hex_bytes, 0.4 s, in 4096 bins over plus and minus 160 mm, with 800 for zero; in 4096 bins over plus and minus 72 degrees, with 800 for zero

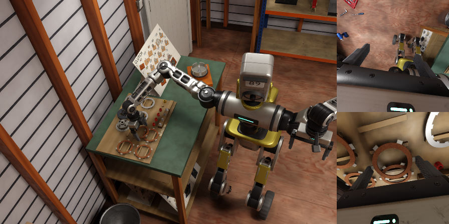R -304 1492 1181, 18 98 -6, 32 0 95, 107. L 418 1061 698, 0 100 0, -88 0 48, 110. Base. Camera 1527, -7 75 66, 100 10 0

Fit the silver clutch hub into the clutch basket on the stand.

7CE8047BA7F08097AD0A9800800800800800800000800800800
